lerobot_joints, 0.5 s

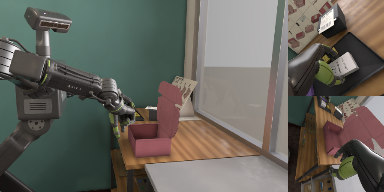R joints 22 110 -35 125 143 -38 -64, 334 -301 154, 9 15 -99, 49 86 17, 18, tips 15 24 124, 15 70 125, 6 44 75, -10 40 66, -21 39 59. L joints 0 64 5 100 63 -62 3, 454 467 35, 1 1 -100, -100 8 -1, 53, tips 15 -11 125, 23 -78 126, 6 -81 125, -10 -40 66, -21 -39 60. Torso joints 351. Base. Camera 245 -1168 444, 20 97 -17, 98 -20 2
{"right_j1.pos": 22.5, "right_j2.pos": 109.9, "right_j3.pos": -35.4, "right_j4.pos": 125.4, "right_j5.pos": 142.8, "right_j6.pos": -38.1, "right_j7.pos": -64.1, "right_grip.pos": 19, "right_thumb_x.pos": 14.9, "right_thumb_y.pos": 23.8, "right_thumb_z.pos": 124.4, "right_index_x.pos": 15.2, "right_index_y.pos": 70.1, "right_index_z.pos": 125.2, "right_middle_x.pos": 6.2, "right_middle_y.pos": 43.6, "right_middle_z.pos": 74.6, "right_ring_x.pos": -9.8, "right_ring_y.pos": 40.4, "right_ring_z.pos": 65.7, "right_little_x.pos": -21.5, "right_little_y.pos": 38.8, "right_little_z.pos": 59.3, "left_j1.pos": -0.2, "left_j2.pos": 64.1, "left_j3.pos": 5.5, "left_j4.pos": 100.3, "left_j5.pos": 63.0, "left_j6.pos": -61.9, "left_j7.pos": 2.9, "left_grip.pos": 55, "left_thumb_x.pos": 15.2, "left_thumb_y.pos": -11.4, "left_thumb_z.pos": 124.7, "left_index_x.pos": 23.5, "left_index_y.pos": -78.0, "left_index_z.pos": 125.8, "left_middle_x.pos": 5.9, "left_middle_y.pos": -80.6, "left_middle_z.pos": 125.3, "left_ring_x.pos": -9.8, "left_ring_y.pos": -40.1, "left_ring_z.pos": 66.1, "left_little_x.pos": -21.5, "left_little_y.pos": -38.9, "left_little_z.pos": 59.9, "t1.pos": 350.8, "forward.pos": 0.0, "left.pos": 0.0, "turn_left.pos": 0.0}

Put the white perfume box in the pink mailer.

{"right_j1.pos": 22.5, "right_j2.pos": 109.9, "right_j3.pos": -35.4, "right_j4.pos": 125.5, "right_j5.pos": 142.8, "right_j6.pos": -38.1, "right_j7.pos": -64.1, "right_grip.pos": 18, "right_thumb_x.pos": 14.8, "right_thumb_y.pos": 23.8, "right_thumb_z.pos": 124.4, "right_index_x.pos": 14.9, "right_index_y.pos": 70.1, "right_index_z.pos": 125.2, "right_middle_x.pos": 5.9, "right_middle_y.pos": 43.8, "right_middle_z.pos": 74.7, "right_ring_x.pos": -9.9, "right_ring_y.pos": 40.4, "right_ring_z.pos": 65.7, "right_little_x.pos": -21.2, "right_little_y.pos": 38.8, "right_little_z.pos": 59.5, "left_j1.pos": -0.2, "left_j2.pos": 64.1, "left_j3.pos": 5.5, "left_j4.pos": 100.3, "left_j5.pos": 63.0, "left_j6.pos": -61.9, "left_j7.pos": 2.8, "left_grip.pos": 36, "left_thumb_x.pos": 17.0, "left_thumb_y.pos": -35.5, "left_thumb_z.pos": 120.7, "left_index_x.pos": 22.6, "left_index_y.pos": -66.9, "left_index_z.pos": 123.5, "left_middle_x.pos": 5.9, "left_middle_y.pos": -67.2, "left_middle_z.pos": 122.3, "left_ring_x.pos": -9.8, "left_ring_y.pos": -40.1, "left_ring_z.pos": 60.0, "left_little_x.pos": -20.5, "left_little_y.pos": -40.0, "left_little_z.pos": 55.0, "t1.pos": 350.8, "forward.pos": 0.0, "left.pos": -0.1, "turn_left.pos": 0.0}
